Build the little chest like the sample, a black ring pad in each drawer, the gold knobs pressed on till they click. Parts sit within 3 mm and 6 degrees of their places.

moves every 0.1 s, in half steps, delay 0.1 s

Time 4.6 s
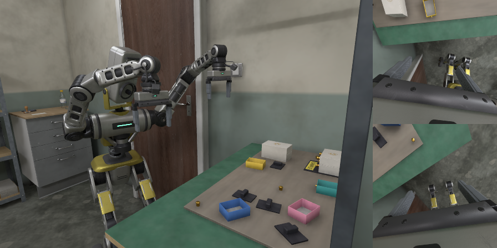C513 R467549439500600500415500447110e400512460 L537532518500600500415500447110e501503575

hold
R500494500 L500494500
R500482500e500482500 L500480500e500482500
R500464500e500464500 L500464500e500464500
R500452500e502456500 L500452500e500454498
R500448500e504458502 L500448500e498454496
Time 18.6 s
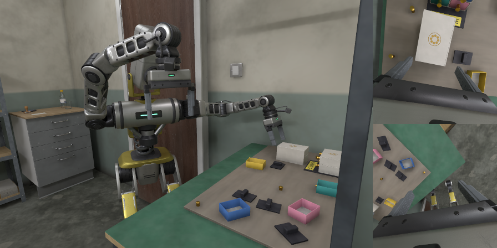C513 R485533404500600500406500467110e424496438 L613591515525594477432500427107e551556579

L504540498e498510500
L502530500
L500520498
L500512500
L500504500
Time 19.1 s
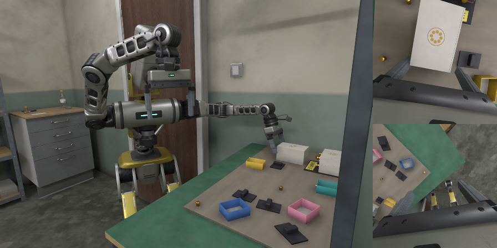C513 R485533404500600500406500467110e424496438 L614601514525594477432500427107e551557579

hold
L500498500500500500470
hold
hold
hold
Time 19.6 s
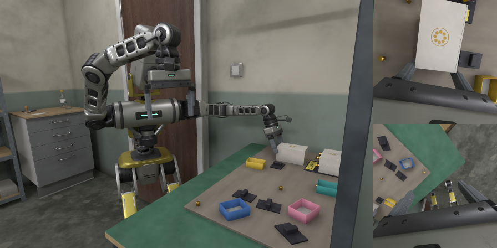C513 R485533404500600500406500467110e424496438 L614601514525594477432500427081e550557579

hold
L500500500500500500496
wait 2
L500486498
L500470494502504500500
L499448474508522496500
L498434454516544493500
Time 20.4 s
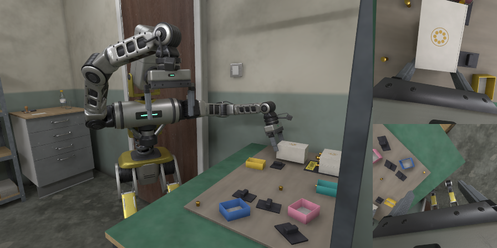C513 R485533404500600500406500467110e424496438 L614597513524594478429501429080e551556578

L492434438524562491500e552478448
L484442431528572491500
L474452431530578491500
L466462433530580493500
L462468437528580497500
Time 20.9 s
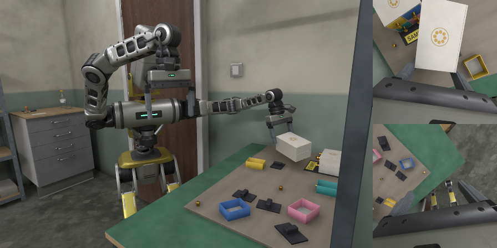C513 R485533404500600500406500467110e424496438 L609582496520597487403518487080e563550565

L460474439526578499500
L458480441524578499500
L454484442524580501500
L454488444524580505500
L452492446524580507500
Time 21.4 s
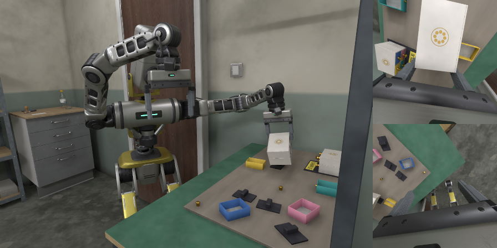C513 R485533404500600500406500467110e424496438 L598576480515599498421513560080e572544549

L450494450522580507500
L450496452520580509500
L447502454520580513500
L447506456520580515500e504484442
L447508460518580515500
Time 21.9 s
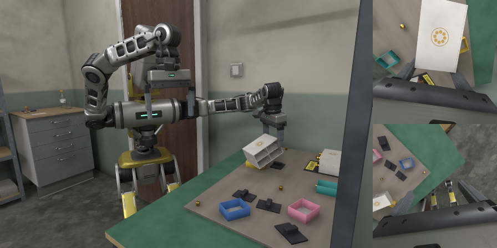C513 R485533404500600500406500467110e424496438 L584575467509599510483492598080e576542532

L447508462517580517500
L447516466517580519500
L447520470515580521500
L447524476515580525500
L447528482515580527500
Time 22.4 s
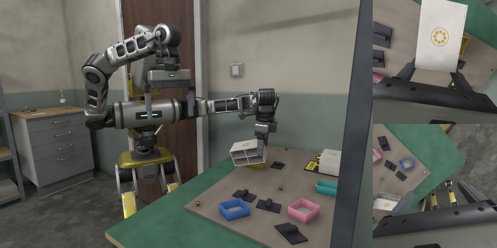C513 R485533404500600500406500467110e424496438 L570579458504598521557481580080e576540518

L448538490513578526500
L450546500511576526500e497510478
L455554515511572528500e498510490
L463560525509562526500
L477554521505540518500
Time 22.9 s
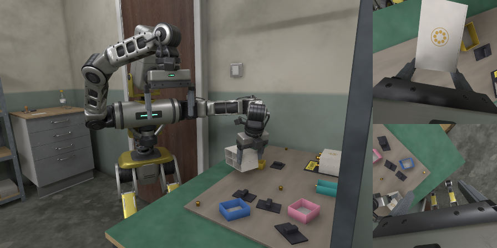C513 R485533404500600500406500467110e424496438 L557591458499595532597494522080e575542510

L488542514502520508500
L496530504502508504500
L500522502
L500512500
L500502500500500498500
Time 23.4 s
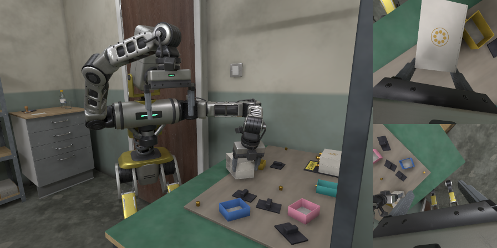C513 R485533404500600500406500467110e424496438 L555601460497594534600501507080e575546511

hold
hold
L500500500
hold
L500500500500500500519
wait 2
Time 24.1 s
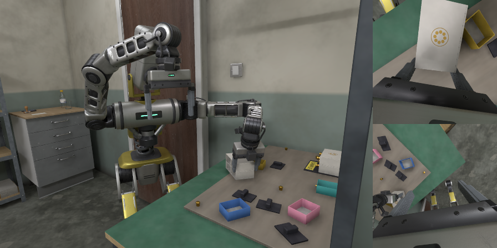C513 R485533404500600500406500467110e424496438 L555601460498594534600500507095e575546511

hold
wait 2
L498500510500498500507
L495500522
L495500536500496500500
L494500546502494500500
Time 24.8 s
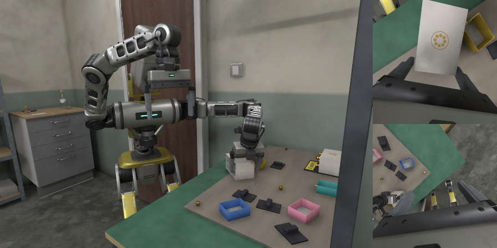C513 R485533404500600500406500467110e424496438 L554601462497594534600500508099e576546513

L494500550502492500500
L492500548500492500500
L495500538500494500500
L495500528500496502500
L498500514
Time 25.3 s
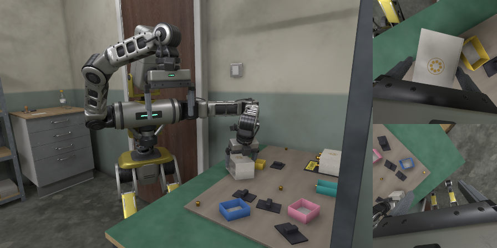C513 R485533404500600500406500467110e425496438 L552601474496594534599500514106e576546525

hold
hold
L500500500500500500471
hold
hold
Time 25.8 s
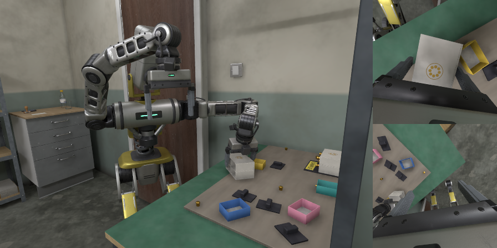C513 R485533404500600500406500467110e425496438 L552601476494594534599500515089e576546527

hold
hold
L500500500500500500495
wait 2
L500490498
L502478490
L505468462500502498500
L508470436500506498500
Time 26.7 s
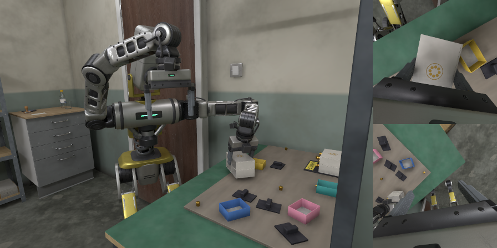C513 R485533404500600500406500467110e424496438 L553598475495594534599500515080e576546526

L510482426502510500500e496492428
L512498434500512500500e492494436
L507518462e495502464
L500530490e498506490
L500528502500502500500
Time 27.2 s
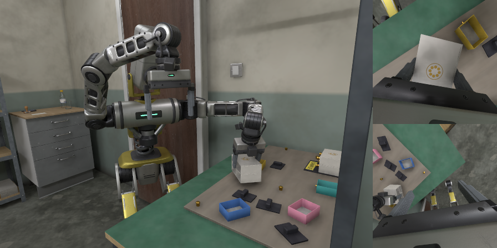C513 R485533404500600500406500467110e424496438 L555598460497594534600500508080e575545511

L500520504
hold
L500504500
hold
hold
L500500500500500498519
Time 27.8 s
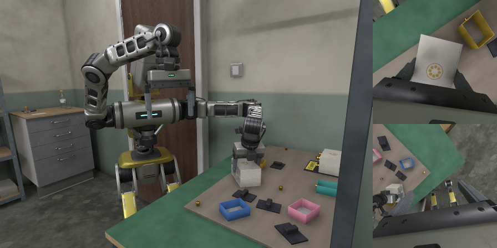C513 R485533404500600500406500467110e424496438 L555601460497594534600500507080e575546511

hold
hold
hold
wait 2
R490506502500504500460 L500488500
R476512503500510500460 L500472500
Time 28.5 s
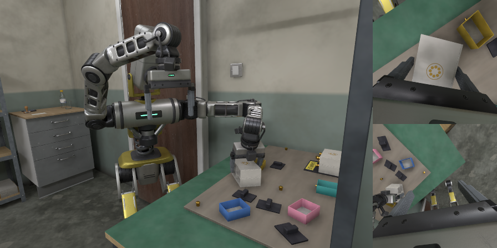C513 R485533404500600500406500467110e424496438 L555601460498594534600499507099e575546511

R452522504500518500460 L498452500500498500500
R434530506500526500462e413486483 L498436498500492498500
R418536509500530500500 L496430488496468490500
R412540511500532500500 L495434478493444482500e496466490
R410542511500534500500e400500495 L491450470491432478500e494464486
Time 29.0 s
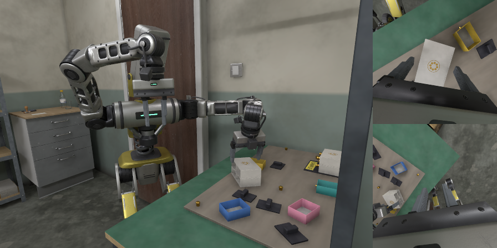C513 R472539405500600500401500485036e406492434 L554588459498594533598496517099e575542510

R410542511502534500500e402512493 L489468464491428478460e495474482
R410542511502534500500 L489484458491424478460
R410542511500534500500 L489492458491424480460
R410542511500534502500e412524509 L487500456491424482480
R410546509502534502500e414536505 L488506454489422484500
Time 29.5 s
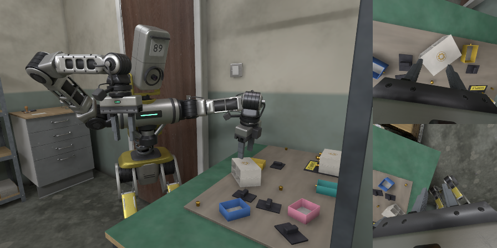C513 R447551408501600500401501517036e380494435 L552580449498597523564483575055e573536505

R412548509502534500500e414546505 L488512454489422484500
R414548511500536500500e414552509 L488514454490422486500
R416552511500536502500e418562511 L488520454490422488500
R420556509500536502500e424566513 L489526456488422490500
R430558508500536500500e435564516 L489534458488422492500
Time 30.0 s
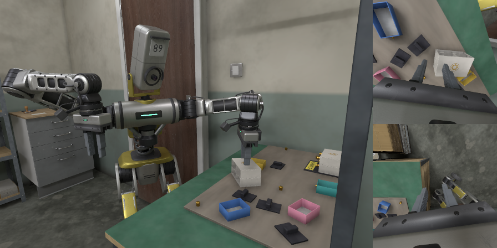C513 R424564411500600500412500548036e356507437 L548583437499599513496487599039e571536498

R442556506502534500500e448562514 L489540460488422494500
R462546503502526502500e466546509 L491550466490426496500
R482532501500516502500 L493554472490434496500
R496514502 L497546482492450498500
L498532490494468500500
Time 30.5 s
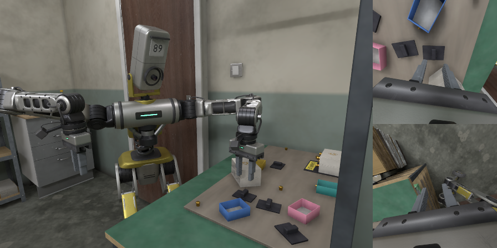C513 R411577412500600500428500569036e344521440 L546594427500600503434498575039e570539494

L500516496496484500500
R500500500
hold
hold
hold
L500512502
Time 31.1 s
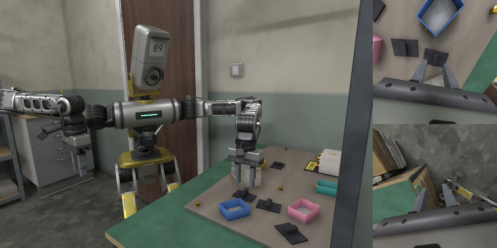C513 R411577412500600500428500569036e344521440 L546599426500600500423500564039e570541494

L500524502e500502500
L500536502
L500540500500502500500
L500536500
L500524502
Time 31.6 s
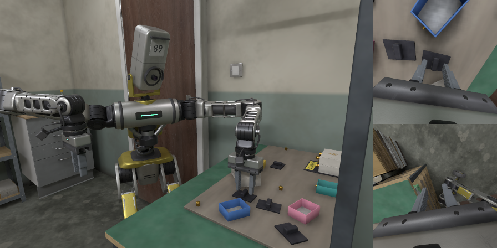C513 R411577412500600500428500569036e344521440 L546607426500600500424500564039e570543494

L500512500
hold
hold
L500500500500500500473
hold
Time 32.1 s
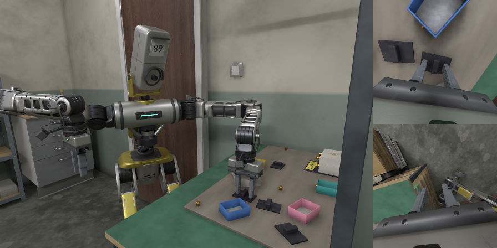C513 R411577412500600500428500569036e344521440 L546609426500600500424500565035e570544493

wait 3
L500500502502500500496
hold
L500500500
hold
L500498500
L500490500
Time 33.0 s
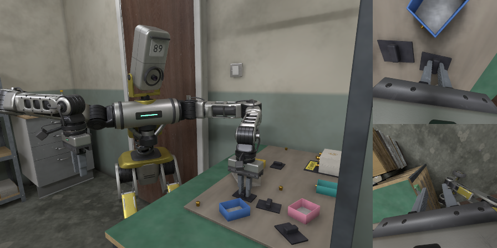C513 R411577412500600500428500569036e344521440 L546609426500600501424500565015e570544493

L498476498498496500500
L492456486496480502500
L487442470494462504500
L476442447492444506500
L466452431490430506500e474476453
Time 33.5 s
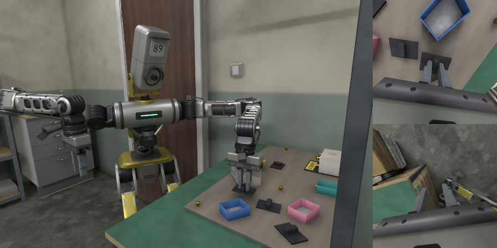C513 R411577412500600500428500569036e344521440 L544600423499600498415500553015e569542492

L463460423490426508500e468478447
L463470423490426510500e464486445
L466484429490430512500e467494455
L470494439492438512500
L481504461494456510500
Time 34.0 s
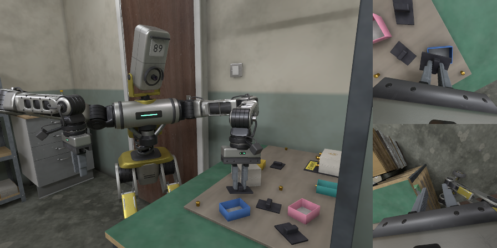C513 R411577412500600500428500569036e344521440 L535591404496599488401495490015e561537479

L491512482496472506500
L498510492498486502500
hold
L500500500500500500500
hold
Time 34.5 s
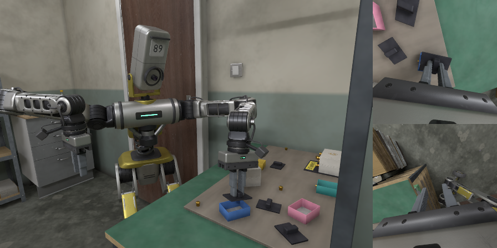C513 R411577412500600500428500569036e344521440 L532592398495599484406490467015e558538475

hold
hold
hold
L495514516
L491526528
L493532522
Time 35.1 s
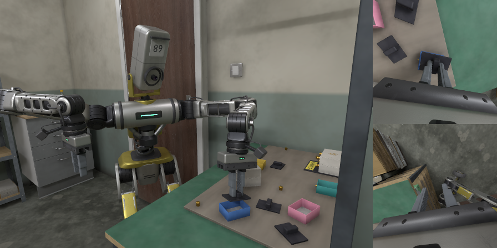C513 R410577412500600500428500569036e344521440 L532594400495598483406490467015e559539476

L498528508
L498522500
L500516500
L500510502
L502506504
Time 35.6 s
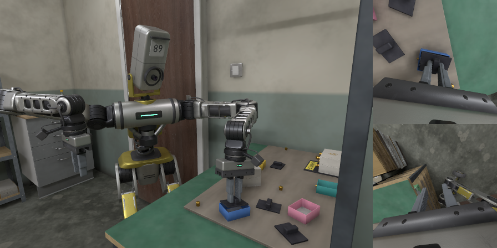C513 R411577412500600500428500569036e344521440 L531600402495598484406490467015e561542478

L504502506
L504502506502500500500
L504506504508500498500
L500510500514502494500
L498514498520502493500
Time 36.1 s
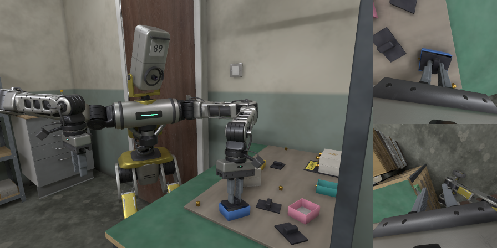C513 R411577412500600500428500569036e344521440 L532602403496599487406492467015e561542478

L498514498520500493500
L500518500514500494500
L500522500508500498500
L500522498
L498518498
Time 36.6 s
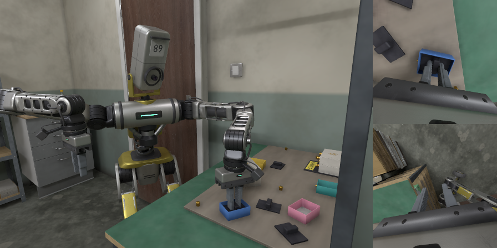C513 R411577412500600500428500569036e344521440 L531607403500600501406500467015e554544471

L498510500
hold
hold
L500500498500500500514
hold
L500500500
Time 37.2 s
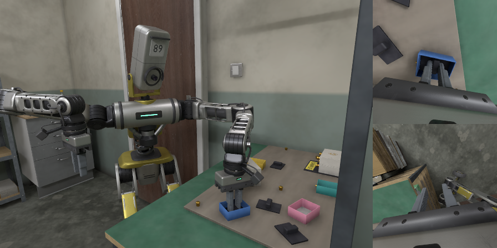C513 R411577412500600500428500569036e344521440 L531608403500600500406500467020e554545470

hold
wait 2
L500488500
L500472500500498500500e502482504
L500452500498484504500e506474506
L502442500498466510500e510474510
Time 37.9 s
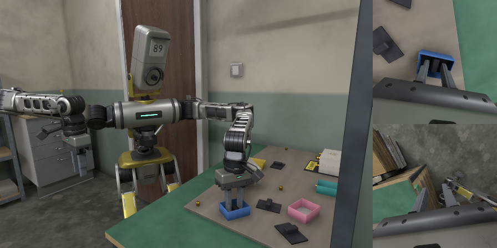C513 R411577412500600500428500569036e344521440 L531606403500600500406500466029e554543471

L508450502497446516500e517484519
L512468504499432520500e521494523
L514480504501426522500e521500523
L514488504505424522540e519504523
L516494505507424524540e521508527
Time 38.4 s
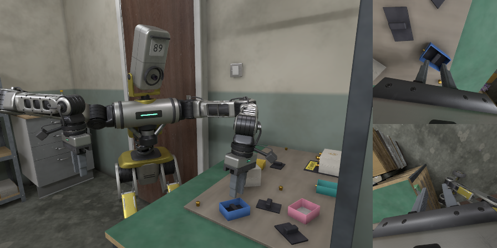C513 R411577412500600500428500569036e344521440 L533595403486599496435488425029e559540476

L516498505509426526540e521508529
L516506507511426526540
L514514506515428527540
L512524504517430527517
L510534502517436527500
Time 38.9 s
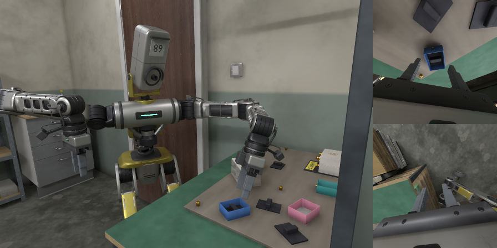C513 R411577412500600500428500569036e344521440 L537595405468594489501489401069e564543482

L504548500511460518500
L502554500506482506500
L500544500502496500500
L500530500
L500514500
